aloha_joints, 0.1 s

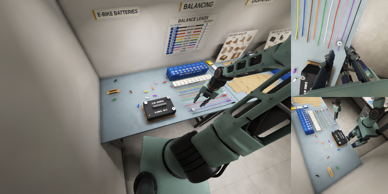R joints 56 35 31 118 -31 35 34, 400 -209 130, 0 0 -100, -60 -80 0, 38. Torso joints 448. Base. Camera -9 142 752, 56 6 -83, 10 -99 0
[0.974, 0.617, 0.549, 2.058, -0.548, 0.612, 0.592, 0.28, 0.448, 0.000, 0.000, 0.000]

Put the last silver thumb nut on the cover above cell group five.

[0.914, 0.687, 0.478, 2.044, -0.605, 0.546, 0.630, 0.28, 0.448, 0.000, 0.000, 0.000]
